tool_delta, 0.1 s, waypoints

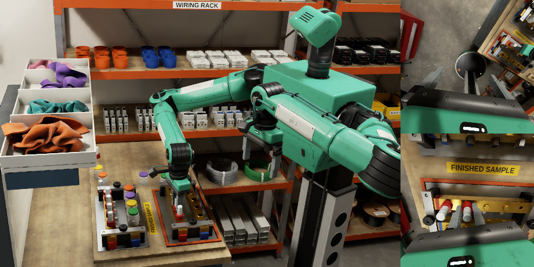R -27 948 1392, 0 100 0, -44 0 90, 25. L 208 644 1171, 0 100 0, -56 0 83, 110. Base. Camera 1039, 3 43 90, 100 -6 0

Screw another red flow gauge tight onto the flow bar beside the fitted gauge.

R498499499500500554475 L500500500500500500500 B500500500
